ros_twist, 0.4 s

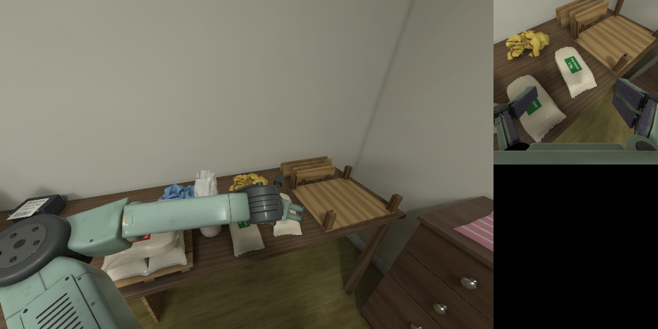R 602 -293 192, 52 -54 -66, -72 -70 0, 120. Base. Camera 240 -34 593, 81 -32 -48, -37 -93 0

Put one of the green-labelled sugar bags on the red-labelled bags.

twist: {linear: {x: 0.046, y: 0.041, z: -0.039}, angular: {x: 0.00, y: 0.00, z: 0.32}}
gripper: {position: 0.120}
cmd_vel: {linear: {x: 0.000, y: 0.000}, angular: {z: 0.000}}
